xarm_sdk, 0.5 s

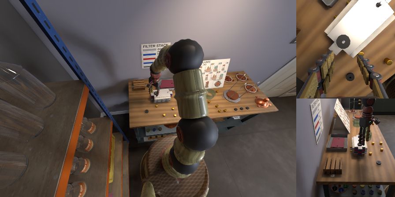R 572 -80 150, -1 0 -100, -83 -56 1, 52. Base. Camera 45 166 927, 52 -19 -83, -34 -94 0
arm.set_servo_cartesian([571.6, -80.4, 150.2, 179.6, 0.2, -56.2])
arm.set_gripper_position(336)
base.move(0.0, 0.0, 0.0)

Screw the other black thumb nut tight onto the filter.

arm.set_servo_cartesian([535.2, -39.0, 150.1, 179.7, 0.4, -36.0])
